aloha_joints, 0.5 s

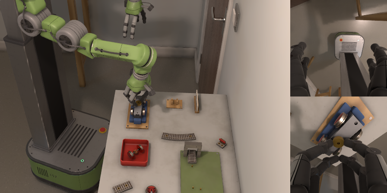R joints 4 0 70 27 133 138 -116, 514 -202 76, -18 10 -98, -47 -88 0, 19, tips 18 -17 147, 18 17 146, -18 7 143, -18 -6 143. L joints -6 -59 93 82 111 159 -153, 350 169 160, 0 0 -100, 0 -100 0, 126, tips 18 74 147, 18 -74 147, -18 -74 147, -18 74 147. Torso joints 776. Base. Camera 982 -1266 1148, -28 69 -67, 93 38 1
[-0.105, -1.029, 1.631, 1.433, 1.934, 2.767, -2.674, 1.00, 0.018, 0.074, 0.147, 0.018, -0.074, 0.147, -0.018, -0.074, 0.147, -0.018, 0.074, 0.147, 0.062, 0.001, 1.220, 0.476, 2.322, 2.406, -2.033, 0.15, 0.018, -0.017, 0.147, 0.018, 0.017, 0.146, -0.018, 0.007, 0.143, -0.018, -0.006, 0.143, 0.776, 0.000, 0.000, 0.000]

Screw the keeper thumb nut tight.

[-0.105, -1.029, 1.631, 1.433, 1.934, 2.766, -2.673, 1.00, 0.018, 0.074, 0.147, 0.018, -0.074, 0.147, -0.018, -0.074, 0.147, -0.018, 0.074, 0.147, 0.105, -0.070, 1.006, 0.915, 2.473, 2.359, -0.889, 0.03, 0.018, -0.007, 0.143, 0.018, 0.003, 0.141, -0.018, 0.005, 0.142, -0.018, -0.005, 0.142, 0.776, 0.000, 0.000, 0.000]
